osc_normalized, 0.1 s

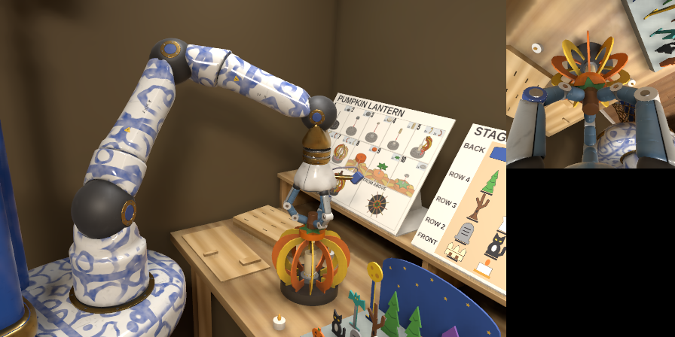R 442 -212 172, 0 0 -100, -100 -4 0, 21, tips 0 -19 132, 16 10 132, -17 8 132. Base. Camera -342 -685 616, 73 60 -33, 64 -77 1

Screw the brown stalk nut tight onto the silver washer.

[0.000, 0.000, 0.000, -0.002, 0.000, -0.137, 0.73, 0.000, -0.012, 0.006, 0.019, 0.007, 0.006, -0.022, 0.010, 0.010, 0.000, 0.000, 0.000]
